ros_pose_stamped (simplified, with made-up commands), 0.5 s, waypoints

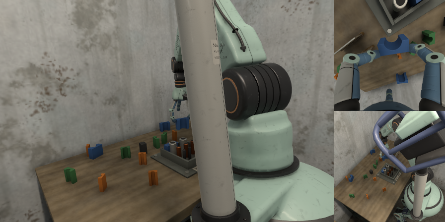R 437 -206 131, 0 0 -100, 88 48 0, 111, tips 0 -28 145, 46 25 147, -96 55 128. Base. Camera -265 431 397, 77 -59 -24, -62 -78 -6
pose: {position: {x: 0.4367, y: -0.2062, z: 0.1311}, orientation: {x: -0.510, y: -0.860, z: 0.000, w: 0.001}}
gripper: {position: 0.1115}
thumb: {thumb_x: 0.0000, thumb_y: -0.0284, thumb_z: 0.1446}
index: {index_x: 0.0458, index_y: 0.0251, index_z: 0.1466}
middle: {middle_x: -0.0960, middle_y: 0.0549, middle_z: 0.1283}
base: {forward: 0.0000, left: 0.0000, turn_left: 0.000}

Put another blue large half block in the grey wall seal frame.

pose: {position: {x: 0.3933, y: -0.1384, z: 0.1298}, orientation: {x: -0.310, y: -0.951, z: -0.002, w: 0.005}}
gripper: {position: 0.0960}
thumb: {thumb_x: 0.0000, thumb_y: -0.0220, thumb_z: 0.1421}
index: {index_x: 0.0371, index_y: 0.0157, index_z: 0.1456}
middle: {middle_x: -0.0979, middle_y: 0.0559, middle_z: 0.1262}
base: {forward: -0.0001, left: 0.0000, turn_left: 0.000}
